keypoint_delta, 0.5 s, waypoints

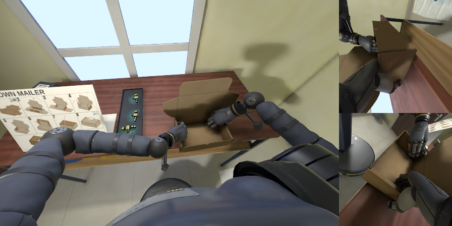R 266 567 322, 11 98 13, -98 13 -15, 48, tips 15 15 124, 21 77 125, 4 78 125, -12 79 122, -27 81 109. L 37 560 295, -13 68 72, -99 -3 -16, 5, tips 19 -38 123, 22 -58 124, 4 -58 123, -12 -59 121, -27 -59 109. Base. Head -16 54. Camera 1409, 0 81 59, 100 0 0

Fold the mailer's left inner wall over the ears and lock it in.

R505502489469501517519493524t500514500i501488501m500485500r500486500l500487500 L503525499490482513499484515t497500499i500499500m500499500r500498500l500499500 B500500500
